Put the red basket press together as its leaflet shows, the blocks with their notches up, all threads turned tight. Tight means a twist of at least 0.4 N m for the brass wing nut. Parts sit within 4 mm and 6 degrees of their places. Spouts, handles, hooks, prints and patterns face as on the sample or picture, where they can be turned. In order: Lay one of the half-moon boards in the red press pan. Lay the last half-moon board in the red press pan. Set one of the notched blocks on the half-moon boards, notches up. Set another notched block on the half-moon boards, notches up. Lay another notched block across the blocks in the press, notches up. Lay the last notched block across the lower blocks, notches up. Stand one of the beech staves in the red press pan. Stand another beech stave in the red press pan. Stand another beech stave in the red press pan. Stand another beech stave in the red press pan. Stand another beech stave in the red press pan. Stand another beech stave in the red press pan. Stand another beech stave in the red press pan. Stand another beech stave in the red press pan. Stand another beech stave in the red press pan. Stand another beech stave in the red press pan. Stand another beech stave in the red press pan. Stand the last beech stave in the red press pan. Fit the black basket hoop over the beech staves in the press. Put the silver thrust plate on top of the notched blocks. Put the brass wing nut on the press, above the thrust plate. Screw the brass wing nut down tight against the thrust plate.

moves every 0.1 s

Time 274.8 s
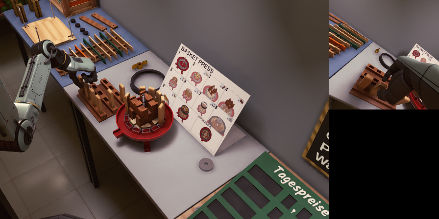C546 R419748528502600503585497552012t519533648i520578650m508552589r486549580e386706423

Rt500504500i500496500
Rt500503500i500496500
Rt500503500i500495500
Rt500504500
Rt500504500i501495500
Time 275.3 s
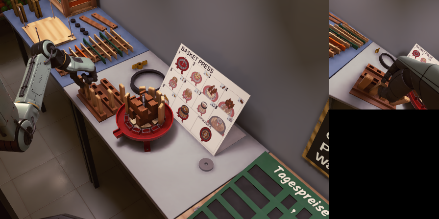C546 R419748528502600503585497552004t520539648i521571650m508552589r486549580e386706423

Rt500504500i501495500
Rt500499500i500498500
Rt500504498i500496498m500500499r500500499
Rt501510497i501491496m500500496r500500496
Rt501513496i502489496
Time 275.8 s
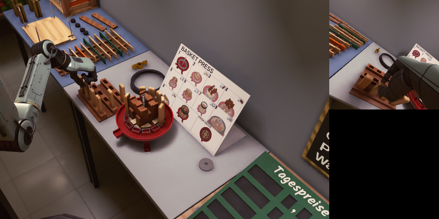C546 R419748528502600503585497552000t520541648i522568650m508552588r486549578e386706423

Rm500500496r500500496
R500497500m500500496r500500497
R500494500m500500496r500500497
R500484500m500500496r500501497
R500470500
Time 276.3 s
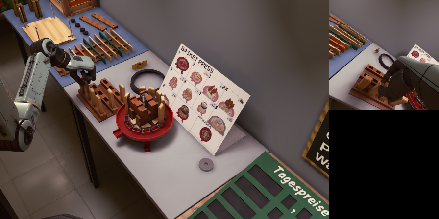C546 R419744528502600503586497552000t519542648i522568650m508553581r487549573e386706424

R500459500t502511497m500500496r500501497
R501454500
R504453499500496500500m500501497r500501497
R510455496499491500500
R518465492499485500500
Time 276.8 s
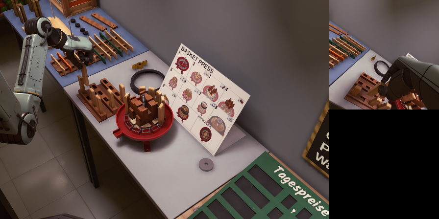C546 R421720528502600503582496557000t520542648i522568650m508554577r486551569e388706430

R525480489500478500500
R529491487500475500500
R530496487500474500500
R529499487501474500500
R529500488501474499500
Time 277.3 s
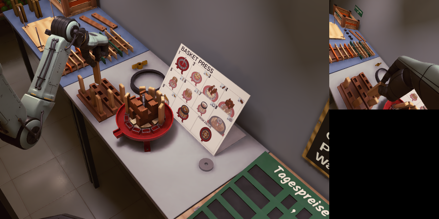C546 R436714521501600504547496588000t520542648i522568650m508554576r486551568e392706427

R530500488500473499500
R531500487500472500500
R534500485500470500500
R536502485500468500500
R536506485500467500500
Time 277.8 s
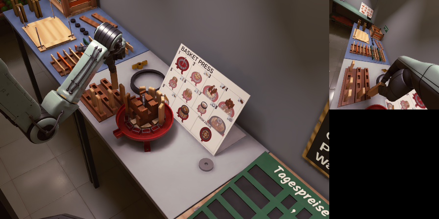C546 R454715513499600504493496600000t520542648i522568650m508554576r486551568e406703433

R534513485500469500500
R531523487500473500500
R524527490500478499500
R514520494500487499500
R505511497499494499500
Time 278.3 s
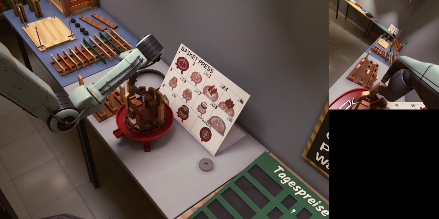C546 R468726507497600504450495587000t520542648i522568650m508554576r486551568e421698437

R501504499
R500501500
R500500501500500500500
hold
R500500500
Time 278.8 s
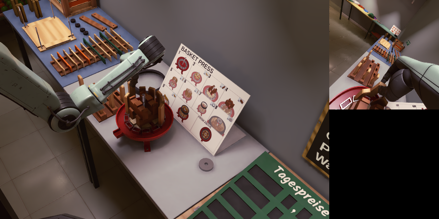C546 R469727507498600503448496586000t520542648i522568650m508554576r486551568e422697438

hold
hold
hold
R502500497501500500500
R503500495502500500500
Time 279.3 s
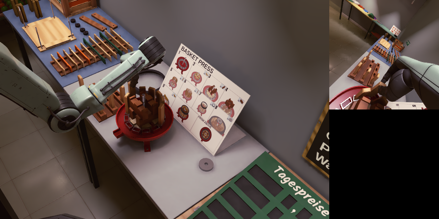C546 R469727506498600504448495586000t520542648i522568650m508554576r486551568e422697437

R504501493503500501500
R504502492504500501500
R503502494
R502503497
R501504499
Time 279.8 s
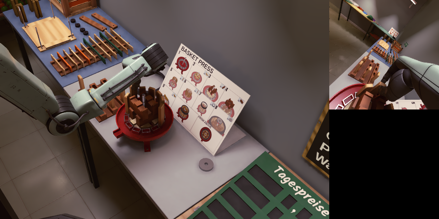C546 R471728504497600508449491585000t520542648i522568650m508554576r486551568e421698435

R500505500
R500506500
R500506500
R500505500
R499505500
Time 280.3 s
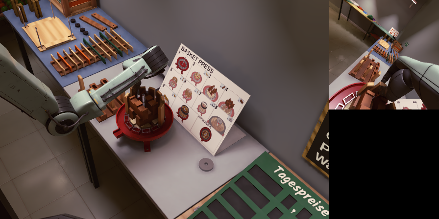C546 R471731504497600508449491585000t520542648i522568650m508554576r486551568e421698435

R499505500
hold
hold
R500501499
R500502499
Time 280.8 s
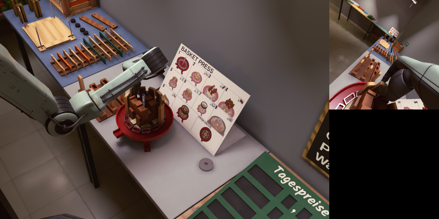C546 R471732504497600508448491585000t520542648i522568650m508554576r486551568e421698434

R500505500
R500507501
R500506500
R500504500
R500503500
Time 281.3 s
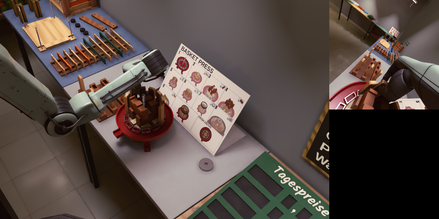C546 R471734504497600508448491585000t520542648i522568650m508554576r486551568e420699434

hold
hold
hold
R501497500t503511497m500500499r500501499
R500494500
R500491500
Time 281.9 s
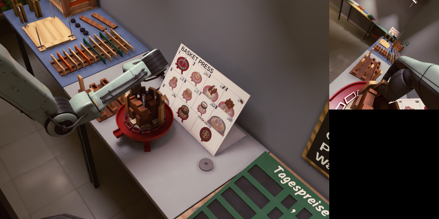C546 R471733504497600508449491585000t520542648i522568650m508554576r486552567e420699434

R500489500
R500488500
R500489500
R500492501
R499495502
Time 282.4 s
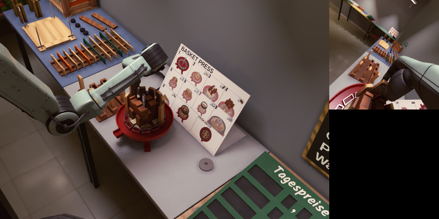C546 R471728504497600508449491585000t521542648i522568650m508554576r486552567e421698435

R497497504501500500500
R496498506
R496499505
R497500504
R498500503
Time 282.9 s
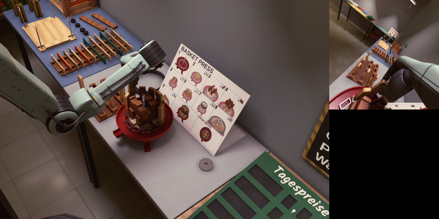C546 R469727506497600509449491585000t521542648i522568650m508554576r486552567e421698436

hold
hold
hold
hold
R501500499498499500500
R503501497497498499500
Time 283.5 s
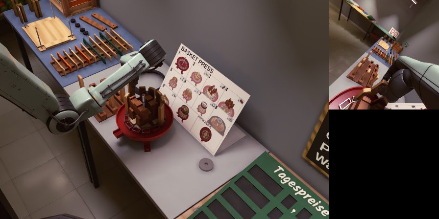C546 R469727506497600507448492585000t521542648i522568650m508554576r486552567e421698436

R504502496496498498500
R504503496495498499500
R503503498496498499500
R501505498
R500506499499499500500
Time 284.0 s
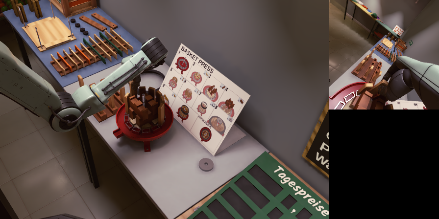C546 R471729505499600501445498583000t521542648i522568650m508554576r486552567e423697438

R500508499
R500510500
R500511500
R500509500t501510497
R500507500
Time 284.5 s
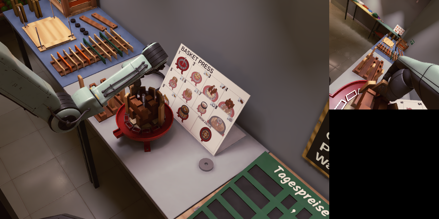C546 R471734505498600501445498583000t520542648i522568650m508554576r486552567e422697437

hold
hold
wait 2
R500500500
R500503500
R500505500
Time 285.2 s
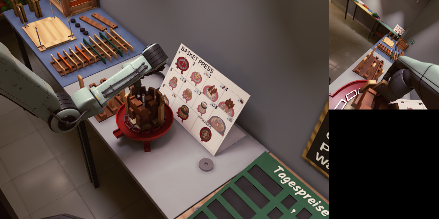C546 R471735505499600501445498583000t520542648i522568650m508554576r486552567e422697437

R500505500
R500504500
hold
hold
hold
Rt501505499i501494498
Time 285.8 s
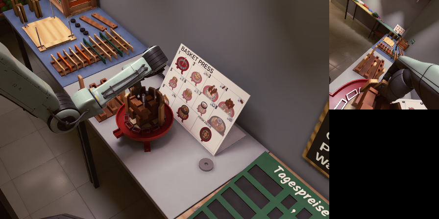C546 R471737505499600501445498583000t520542648i522568650m508554576r486552567e422698437

Rt499500500i500499500
Rt500499500i500501500
R500499500500499500500
R500495500t501500500i500501500
R500489500500501500500t501499500i500501500
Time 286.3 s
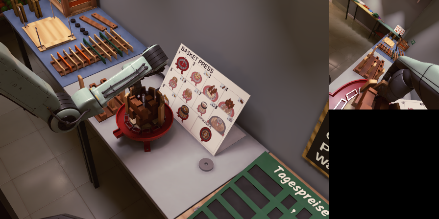C546 R471735505499600501444498583003t520540648i522570650m508554576r486552567e422697437

R500481500t500495500i499505500m500500501r500500501
R499475501500500499500t499491500i498510500m500500502r500498505
R494481506502500497500t499492500i498510500m500499508r500499506
R489491513504500494500i499507500m500499506r500499506
R481498522506499491500m500499508r500499506
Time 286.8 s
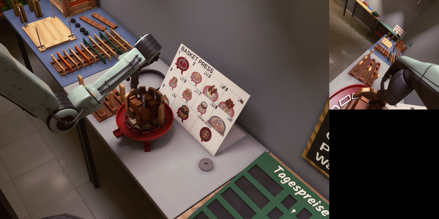C546 R468727509506600505445499583017t519531648i520581650m508553583r486550574e420698438

R475501529508499488500m500500506r500498505
R473510531509499487500m500500506r500498504
R476519529509499487500m500500503r500499502
R483528521507499490500
R489533513505499494500
